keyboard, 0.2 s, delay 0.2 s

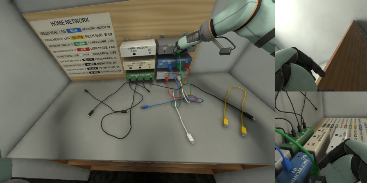R 172 188 426, 0 76 65, -100 -4 4, 3, tips 12 29 104, 13 52 106, 6 37 56. L -58 -204 319, 51 -12 85, -68 54 49, 15, tips 13 -20 104, 13 -59 105, 5 -36 62. Base. Head 17 27. Camera 416, -6 70 71, 100 9 0

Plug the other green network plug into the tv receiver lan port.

R> d1 w3 x3
